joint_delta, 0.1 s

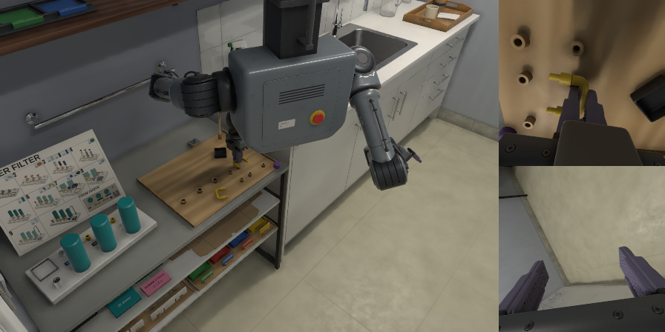R joints -55 -3 29 118 34 -48 -47, 18 -593 66, -4 -71 -70, -2 70 -71, 94. L joints 70 15 -111 98 -66 -22 -77, 346 45 47, 0 0 -100, 93 37 0, 11. Torso joints 507. Base. Camera -892 445 1118, 71 -26 -65, -35 -94 0

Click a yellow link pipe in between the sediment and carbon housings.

R500500500500501500500500 L487537509533493479589497 B500500500
